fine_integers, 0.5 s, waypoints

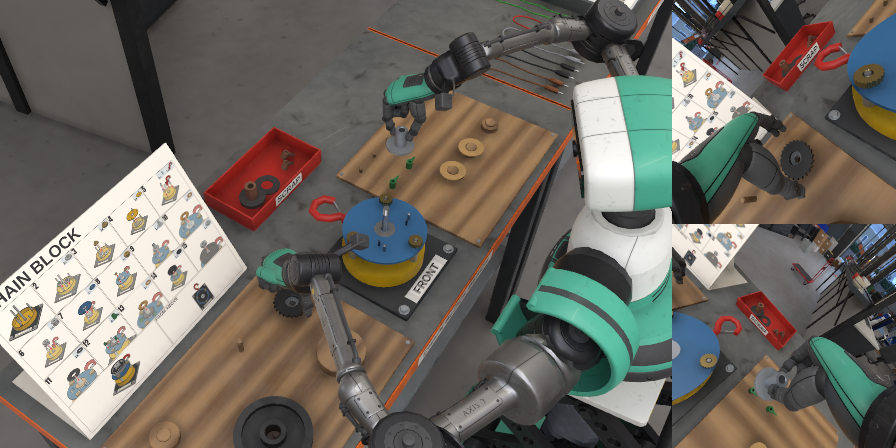R 500 -98 1063, 1 0 -100, 97 26 1, 10, tips 21 27 125, 16 59 126, 7 45 63, -10 42 56, -22 41 51. L 508 259 941, 0 0 -100, -94 34 0, 87, tips 15 4 125, 24 -98 125, 6 -97 125, -10 -40 66, -22 -39 59. Base. Camera 23 837 2048, 35 -53 -77, -83 -56 0
50025,-9839,106287,19074,24866,138,993,2102,2706,12460,1555,5902,12590,673,4497,6265,-1025,4216,5646,-2151,4127,5130,50845,25873,94109,18111,-25667,-6,8694,1468,423,12455,2364,-9801,12547,648,-9741,12543,-1017,-3985,6608,-2151,-3923,5918,0,0,0

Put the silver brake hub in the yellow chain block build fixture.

44856,1811,108474,19017,25016,180,0,1864,5002,11759,1929,3776,11703,669,4497,6251,-1053,4223,5637,-2108,4126,5125,50850,25872,94088,18112,-25660,-4,8698,1477,404,12459,2360,-9819,12543,644,-9760,12543,-1022,-3976,6608,-2128,-3932,5916,-8,-3,-3
